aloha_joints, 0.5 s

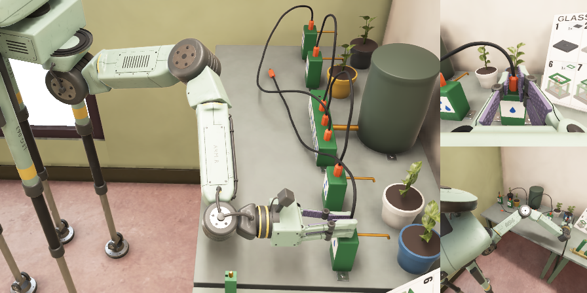R joints -2 111 123 82 149 86 -117, 956 -218 129, 93 36 -6, 36 -93 0, 16. Torso joints 559. Base. Camera 939 -894 905, -25 70 -67, 95 33 -1
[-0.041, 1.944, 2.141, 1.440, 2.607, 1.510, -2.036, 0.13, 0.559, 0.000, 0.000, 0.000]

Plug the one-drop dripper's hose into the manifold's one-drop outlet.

[-0.043, 1.950, 2.136, 1.449, 2.604, 1.518, -2.036, 0.25, 0.560, 0.000, 0.000, 0.000]
